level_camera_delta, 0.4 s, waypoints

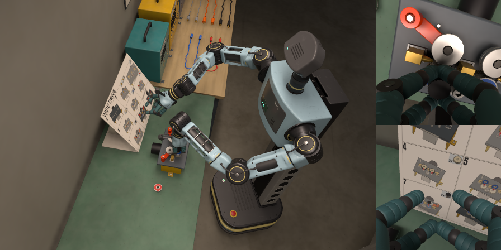R -110 1156 900, -75 65 -14, -19 0 98, 31, tips 19 -23 131, 19 24 131, -19 4 124, -19 -8 127. L 29 1219 724, 0 100 1, -12 -1 99, 0, tips 19 5 131, 19 -6 131, -19 -5 131, -19 6 131. Base. Camera 1349, 5 82 58, 100 -6 0

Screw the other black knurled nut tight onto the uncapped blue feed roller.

R500500500500500500499t500501500i500500500m500495498r500511494 L499500500500511500500t499480488i500530481m500530480r500471481 B500500500
